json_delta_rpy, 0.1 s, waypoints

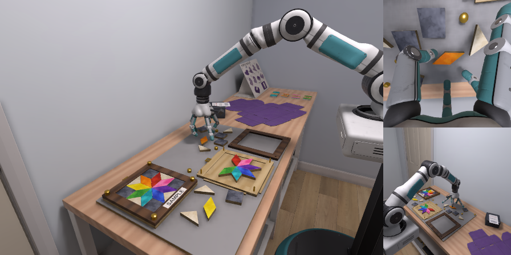R 711 36 67, -1 0 -100, 90 44 -1, 71, tips 0 -44 147, 112 -36 130, 26 35 147, -25 35 146, -111 -36 131. Base. Camera 296 937 520, 43 -81 -40, -89 -46 -3

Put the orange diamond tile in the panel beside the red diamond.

{"arm": {"position": {"x": -0.3, "y": 0.0, "z": 0.3}, "rotation": {"roll": -0.1, "pitch": -0.7, "yaw": 0.4}, "thumb": {"thumb_x": 0.0, "thumb_y": -0.1, "thumb_z": 0.0}, "index": {"index_x": 1.6, "index_y": -0.6, "index_z": -1.6}, "middle": {"middle_x": -0.1, "middle_y": -0.3, "middle_z": 0.0}, "ring": {"ring_x": 0.0, "ring_y": 0.1, "ring_z": -0.1}, "little": {"little_x": -0.9, "little_y": -0.4, "little_z": -0.6}}, "base": {"forward": -0.5, "left": 0.3, "turn_left": 0.0}}
